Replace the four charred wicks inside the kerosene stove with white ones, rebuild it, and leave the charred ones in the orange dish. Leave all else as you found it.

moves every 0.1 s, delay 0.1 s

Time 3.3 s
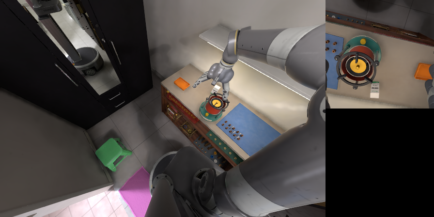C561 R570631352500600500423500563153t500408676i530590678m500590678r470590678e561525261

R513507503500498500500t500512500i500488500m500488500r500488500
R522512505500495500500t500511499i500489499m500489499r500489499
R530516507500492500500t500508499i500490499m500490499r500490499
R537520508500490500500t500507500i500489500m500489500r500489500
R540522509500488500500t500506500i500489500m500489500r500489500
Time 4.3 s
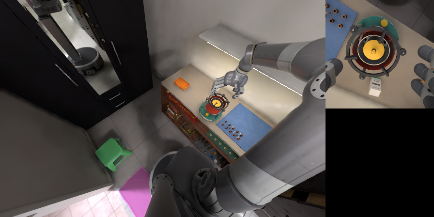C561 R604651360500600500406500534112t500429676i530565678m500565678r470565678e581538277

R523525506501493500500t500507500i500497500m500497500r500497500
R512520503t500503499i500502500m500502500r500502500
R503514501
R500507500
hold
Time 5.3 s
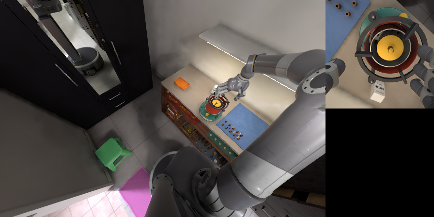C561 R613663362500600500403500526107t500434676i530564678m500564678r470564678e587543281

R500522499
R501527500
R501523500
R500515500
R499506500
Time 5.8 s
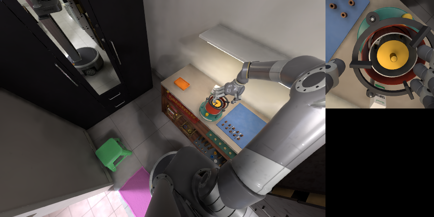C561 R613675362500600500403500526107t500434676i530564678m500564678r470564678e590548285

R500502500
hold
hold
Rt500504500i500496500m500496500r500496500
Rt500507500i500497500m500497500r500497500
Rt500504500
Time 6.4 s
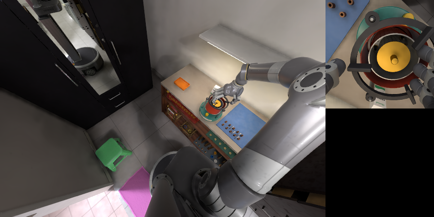C561 R613676362500600500403500526102t500437676i530562678m500562678r470562678e590548286

Rt500501500i500497500m500497500r500497500
Rt500501500i500495500m500495500r500495500
Rt500502500i500495500m500495500r500495500
Rt500503500i500495500m500495500r500495500
Ri500498500m500499500r500498500
Rt500509500i500496500m500497500r500496500
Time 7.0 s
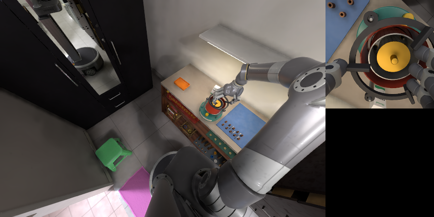C561 R613676362500600500403500526094t500439676i530558678m500556678r470558678e590548286

Rt500515500i500493500m500494500r500493500
R500498499t500515500i500492500r500492500
R500492499t500516500i500489500m500493500r500489500
R498483501t500516499i500488500r500488500
R492477506
R484474511
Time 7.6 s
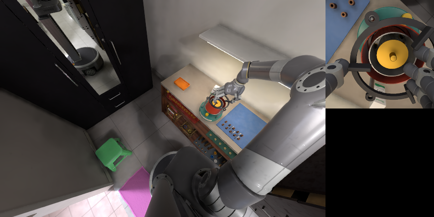C561 R611670363500600500403500526083t500441676i530558678m500547678r470558678e588546284

R472477520
R463484528
R458493533
R458501534
R460510533
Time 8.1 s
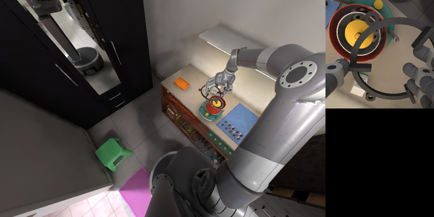C561 R592664378500600500403500526082t500442676i530558678m500547678r470558678e580548292

R463517532
R466525530t500514500
R470532527
R475539523
R480544519501500500500
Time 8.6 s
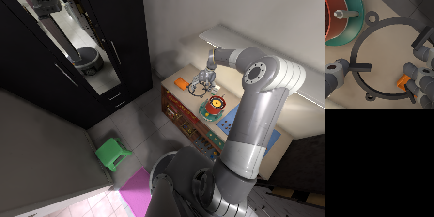C561 R574680394500600499404500526083t500441676i530558678m500547678r470558678e573563308

R486549513
R491551509
R496552505
R499551502
R500546500
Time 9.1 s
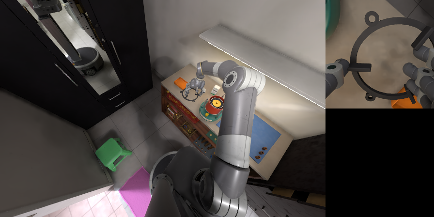C561 R568708399501600499404501526083t500441676i530558678m500547678r470558678e571582319

R501538499
R501526499
R501514499
R501505500
hold
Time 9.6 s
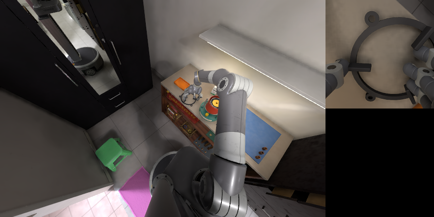C561 R568721399500600500404500526083t500441676i530558678m500547678r470558678e572590322

hold
R500501499
R500502499t500511500i500491500r500491500
Rt500504500i500497500r500497500
R500501500t500499500i500501500m500501500r500501500
R500500500t500498500i500502500m500503500r500502500
Rt500497500i500503500m500504500r500503500
R500498499t500496500i500504500m500505500r500504500
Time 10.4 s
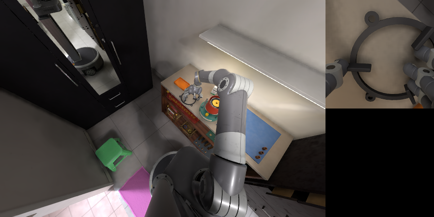C561 R568721399500600500404500526086t500439676i530560678m500548678r470560678e572590321

R500497499t500488500i500511500m500520500r500511500
R500493500t500482500i500517500m500524500r500517500
R500486500t500484500i500516500m500524500r500516500
R500473500t500489500i500509500r500509500
R500461500t500493500
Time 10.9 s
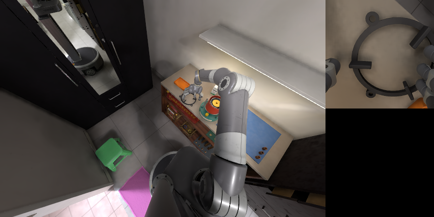C561 R568716398500600500404500526131t500422676i530578678m500576679r470578678e572585320

R501452499500502500500
R502449497499504500500t500499500
R506449494499508500500
R511451490500513500500
R517455483499516501500
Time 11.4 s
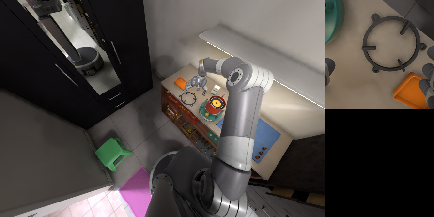C561 R570690397501600501406500535138t500418676i530580678m500579678r470580678e572566311

R522459478499516501500
R528467473499516500500
R532473470499517500500
R535481468499517500500
R537488466499517500500
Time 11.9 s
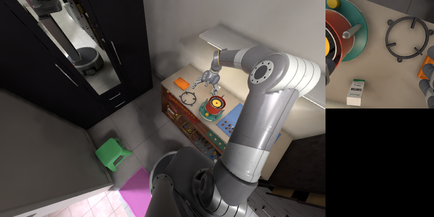C561 R585670383500600501422500563138t500418676i530580678m500579678r470580678e575550296

R538496465499517500500
R538502467500516500500
R532510472500513500500
R525516478499509500500
R514517489499504500500
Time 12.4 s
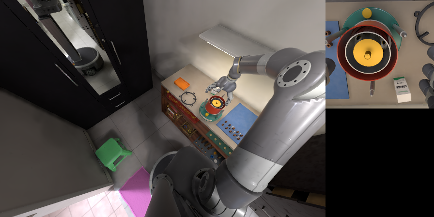C561 R604671366500600501444499583138t500418676i530580678m500579678r470580678e581545288

R504514496
R500508499
R500502500
hold
hold
R500504500
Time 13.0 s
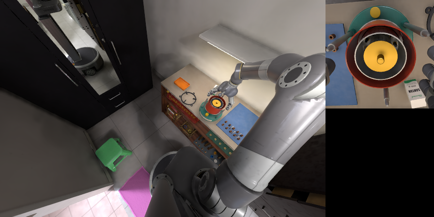C561 R607676364500600500445500584138t500418676i530580678m500579678r470580678e582547289

R500510500500501500500
R500515501
R499518501
R499515500
R500510499
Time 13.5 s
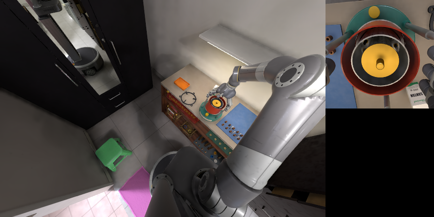C561 R606683364500600500446500584138t500418676i530580678m500579678r470580678e584550292

R500505499
hold
hold
hold
Rt500509500i500492500m500493500r500492500
Rt500512500i500488500m500489500r500488500
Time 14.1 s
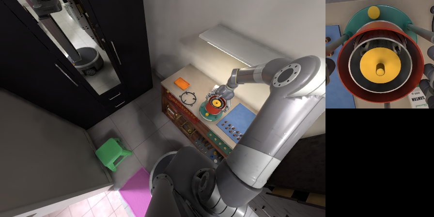C561 R606685364500600500446500584138t500418676i530580678m500579678r470580678e584551293

Ri500489500m500489500r500489500
Rt500507500i500489500m500502500r500489500
Rt500494500i500496500m500500499r500496500
Rt500499501i500501500m500496500r500501500
Rt500505502i500500501m500494501r500499501
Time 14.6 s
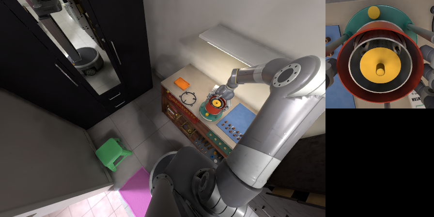C561 R606685364500600500446500584126t500424676i530566678m500573678r470566678e584551293

Rt500510502i500497501m500494501r500497501
R500496500
R500488500t500511501i500493500m500489501r500493500
R500477500
R500466500t500511500
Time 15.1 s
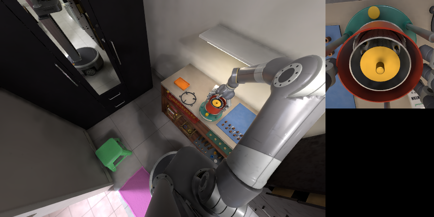C561 R606682364500600500446500584122t500426677i530565679m500571678r470565679e583548290

R500459500i500495500
R500456500i500496500
R501456500
R501456499
R505461495
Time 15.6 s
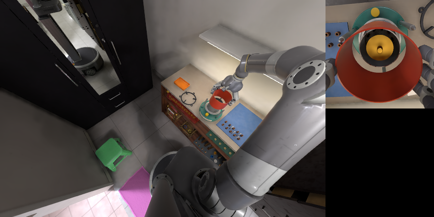C561 R607659364500600500446500584122t500426676i530564678m500570678r470564678e578540281

R512469488
R521481479
R530492470500501500500
R534503465500502500500
R536509463
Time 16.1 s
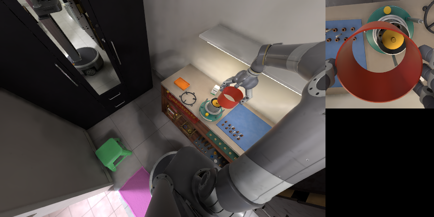C561 R618647353500600501447500585122t500426676i530564678m500570678r470564678e579534272

R535515464499502500500
R534518464
R534520465500502500500
R534521466500502500500
R533523466
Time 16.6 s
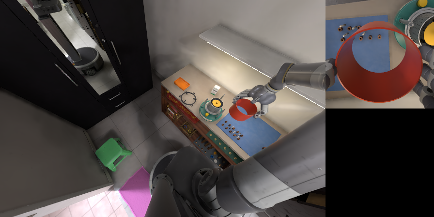C561 R637657333500600500450500586122t500426676i530564678m500570678r470564678e587535266

R532524466500501500500
R531525467500502500500
R531527468500502499500
R532528469500502499500e520512499
R531529469
